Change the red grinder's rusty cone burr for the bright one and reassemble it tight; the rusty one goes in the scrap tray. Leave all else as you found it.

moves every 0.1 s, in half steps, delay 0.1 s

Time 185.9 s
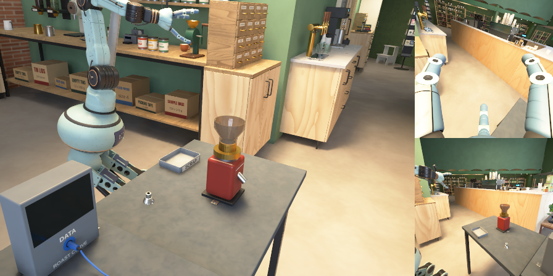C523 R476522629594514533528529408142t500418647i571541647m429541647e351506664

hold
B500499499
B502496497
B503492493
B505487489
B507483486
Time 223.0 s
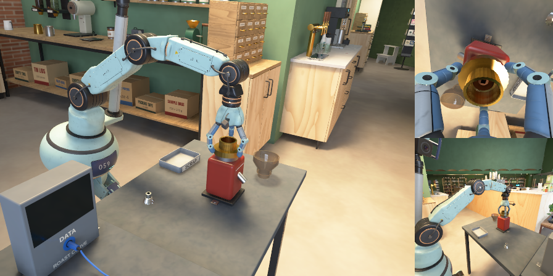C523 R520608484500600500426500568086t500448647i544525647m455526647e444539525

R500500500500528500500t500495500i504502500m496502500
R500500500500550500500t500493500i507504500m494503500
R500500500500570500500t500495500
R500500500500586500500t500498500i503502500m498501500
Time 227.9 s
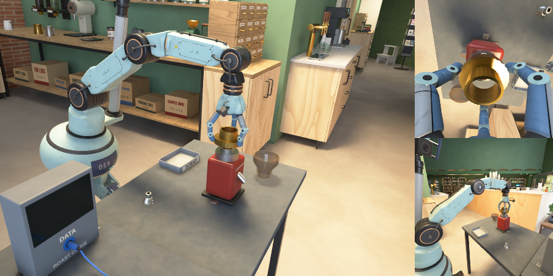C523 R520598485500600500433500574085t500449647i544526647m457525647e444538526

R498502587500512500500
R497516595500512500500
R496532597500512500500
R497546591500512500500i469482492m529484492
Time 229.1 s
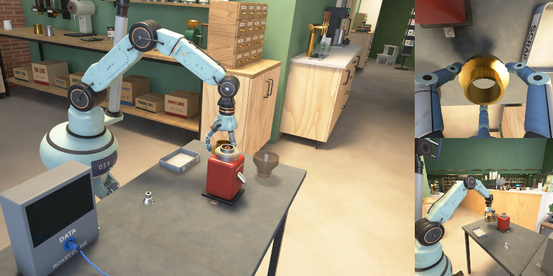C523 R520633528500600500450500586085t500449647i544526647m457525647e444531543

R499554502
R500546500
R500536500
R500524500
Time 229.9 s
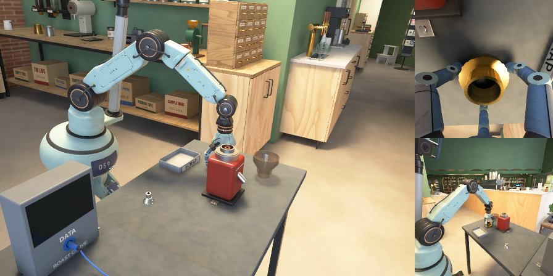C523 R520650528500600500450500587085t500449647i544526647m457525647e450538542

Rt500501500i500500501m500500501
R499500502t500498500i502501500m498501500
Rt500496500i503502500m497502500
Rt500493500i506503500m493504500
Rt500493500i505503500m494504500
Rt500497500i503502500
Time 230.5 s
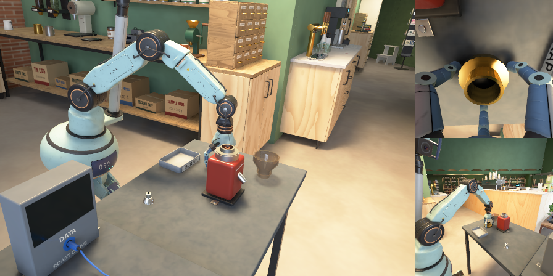C523 R520650529500600500450500587097t500443647i549528647m452528647e450538542

hold
hold
Rt500501500
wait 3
R500476500t500499500
R501452498
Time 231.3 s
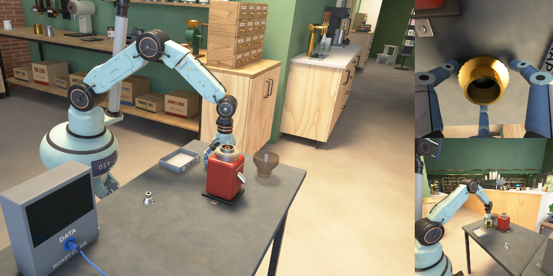C523 R520650528500600500450500587101t500442647i551530647m449530647e450538542

R500438500
R500432497
R500418493500502500500
R500410486
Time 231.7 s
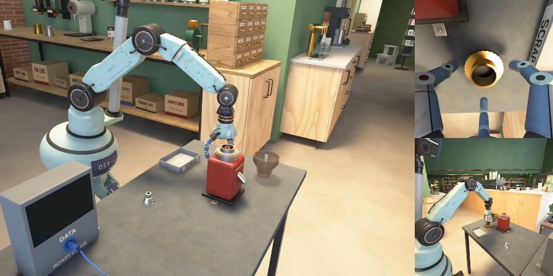C523 R520637528500600500450500587102t500441647i551530647m449530647e445532543

R501402474500506500500
R502402462500510500500
R502408448502512501500
R501416435500514503500
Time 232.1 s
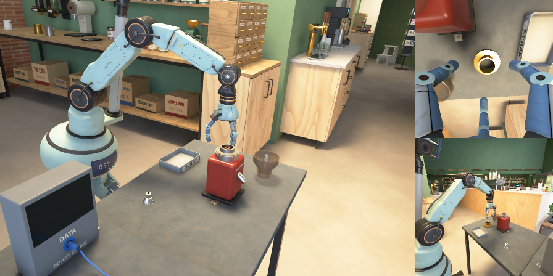C523 R520614522501600500455500589102t500441647i551530647m449530647e439526541

R502424423499516502500
R502434416500518500500
R503448412500518500500
R503460409500520500500
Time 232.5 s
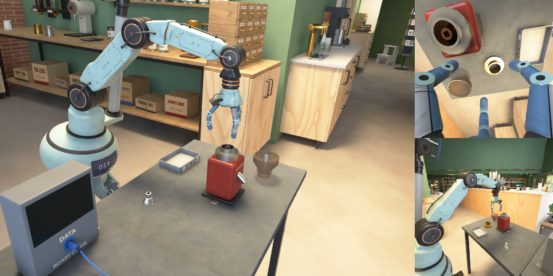C523 R520599507500600500465500594102t500441647i551530647m449530647e439528536

R502476416499518502500
R502490428499516502500
R501508447498512499500
R501518464498508499500
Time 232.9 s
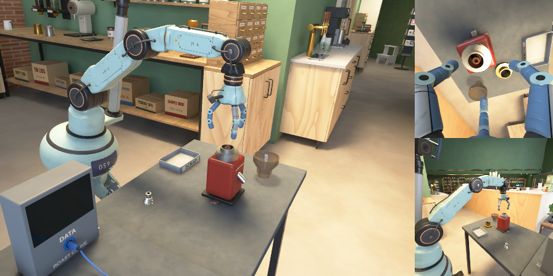C523 R520593489500600501478499598102t500441647i551530647m449530647e443536528

R501514484
R502506494
hold
hold
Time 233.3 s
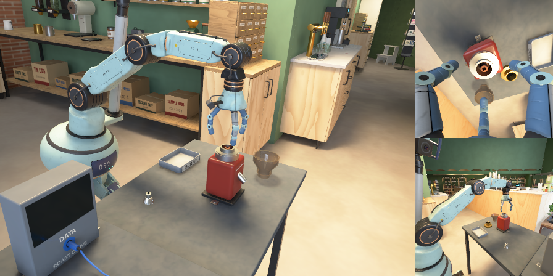C523 R521596484500600500481500598102t500441647i551530647m449530647e444539525

R500518500t500506500i496498500m505497500
R500534500t500512500i491495500m510494500
R500540500i491494500
R499538502t500508500i491494500m510494500
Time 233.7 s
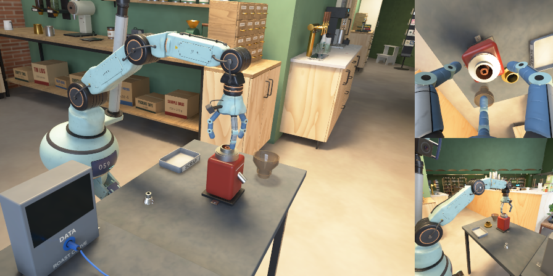C523 R521600484500600500481500598088t500449647i546527647m455526647e444539525

R499532502t500504500i490494500m510494500
R500522500t500510500i491495500m505497500
R500512500t500507499i492496498m508496498
R500504500t500503500i497498500m503498500
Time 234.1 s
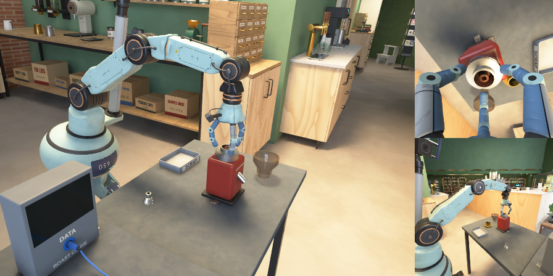C523 R521607484500600500481500598066t500458647i535520647m464521647e444539525

Rt500505499i493496498m508496498
Rt500512497i484491495m515491496
Rt500502500i497498500m503498500
Rt500502501i500500502m500500502
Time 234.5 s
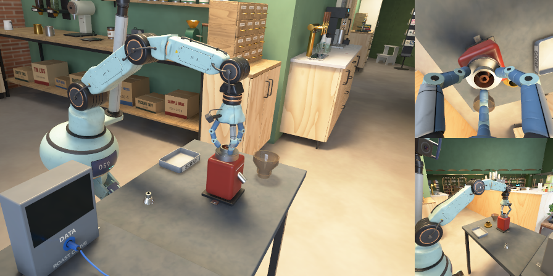C523 R521607484500600500481500598045t500467645i525514644m474515644e444539525

Rt500508502i504503502m496503502
Rt500510501
Rt500504499i496498499m504498499
Rt500507496i484491494m516491494
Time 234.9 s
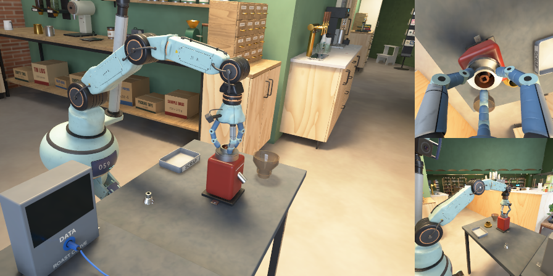C523 R521607484500600500481500598047t500472647i529517646m471517647e444539525

Rt500515492i474485488m526485488
Rt500520491i471483485m529483485
Rt500520491i472485486m528485486
hold
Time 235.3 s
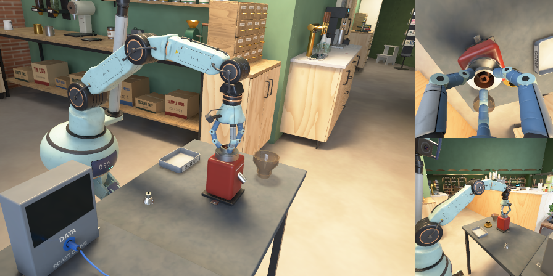C523 R521607484500600500481500598040t500472645i525513645m475513645e444539525

hold
hold
R500480500i472486485
R500462500
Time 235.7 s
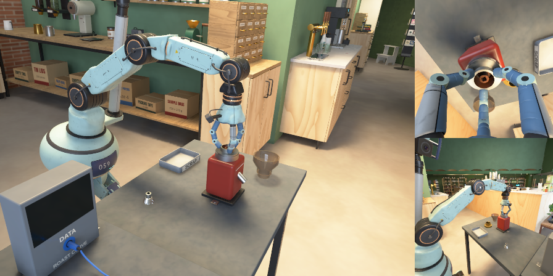C523 R521607484500600500481500598040t500473645i525513646m475514645e444539525

R500454500
R498456499
R495458494500502500500
R487464484500504500500
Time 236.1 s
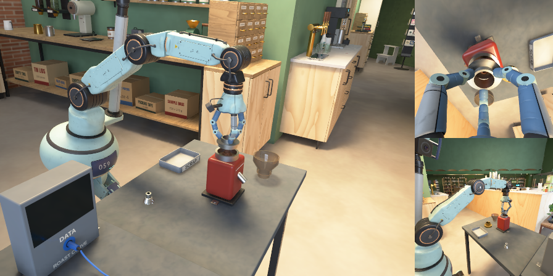C523 R520597484500600500481500598040t500473645i525513646m475514646e444539525

R469484464500508500500
R451506444500514500500
R441526432502518501500t500519492m527484485
R438536428500518500500
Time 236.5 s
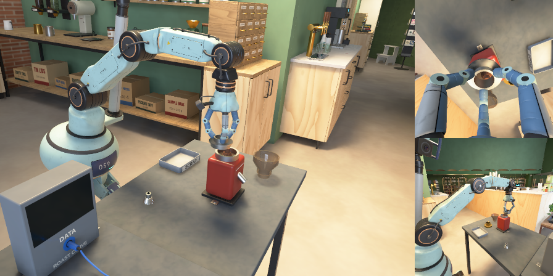C523 R511596473500600500491500600040t500473645i525513646m475514646e439536521

R437546426500518500500
R437550429500518500500
R441556432500516500500
R444562434499516502500
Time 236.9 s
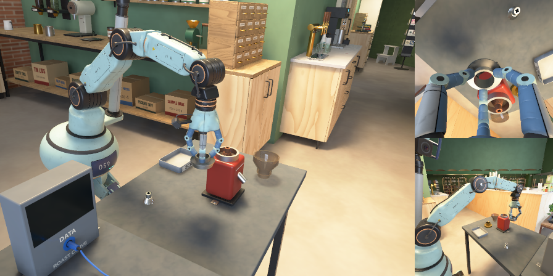C523 R499606459500600501503499600040t500473645i525513646m475513646e434535516

R448568439499514502500
R451574444498514499500
R457578450498512499500i473485485
R464580460499510502500
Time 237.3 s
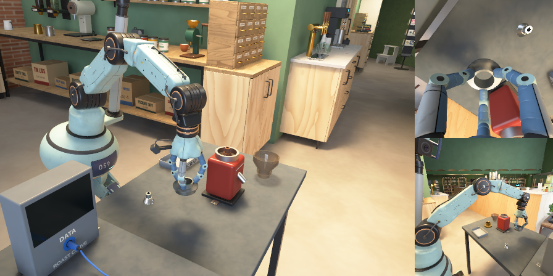C523 R488622446501600500514500599040t500473645i525513646m475513646e431538509

R477576474499508502500
R489566485
R495556494
R497550498
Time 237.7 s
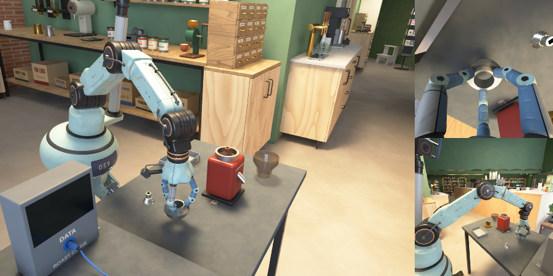C523 R483638441500600500518500598040t500473645i525513646m475513646e432544504

R498536499
R500526500
R500514500
hold
